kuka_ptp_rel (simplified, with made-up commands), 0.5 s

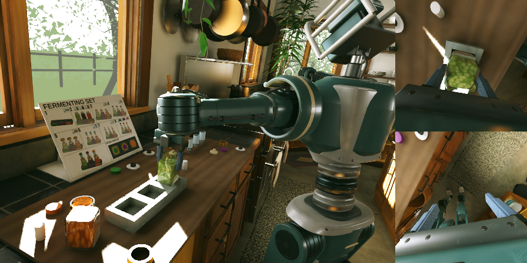R joints 104 55 -88 123 -76 97 -111, 364 -202 254, 0 0 -100, 0 -100 0, 110. L joints 96 99 -106 121 -96 82 -28, 304 442 111, 0 1 -100, -78 -63 -1, 66. Torso joints 506. Base. Camera -447 734 476, 85 -44 -28, -43 -90 11

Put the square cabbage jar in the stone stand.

L: PTP_REL {A1 -1.44, A2 -0.50, A3 -1.25, A4 -0.40, A5 -1.14, A6 -2.44, A7 0.33}
L: GRIP(55.6)
